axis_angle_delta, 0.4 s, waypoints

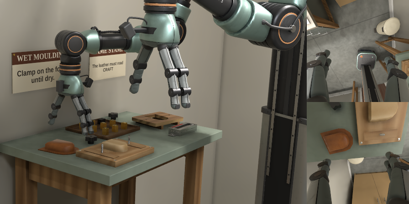R 484 -320 100, 0 0 -100, -30 95 0, 126, tips 0 -76 146, 12 74 147, -12 73 147. L 569 215 295, 0 0 -100, 0 -100 0, 126, tips 0 75 145, 12 -74 147, -12 -74 147. Base. Camera 1116 973 469, -57 -80 -20, -82 57 5

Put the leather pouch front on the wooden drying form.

right position: -1.2 -6.4 -0.7; rotation: 0.00 0.01 1.00 7.4; gripper: 10.6; thumb: 0.0 1.5 0.0; index: 0.0 -1.4 -0.1; middle: 0.0 -0.9 -0.1
left position: 0.0 0.0 0.0; rotation: -0.34 -0.94 -0.06 0.1
base: 0.0 0.0 0.0
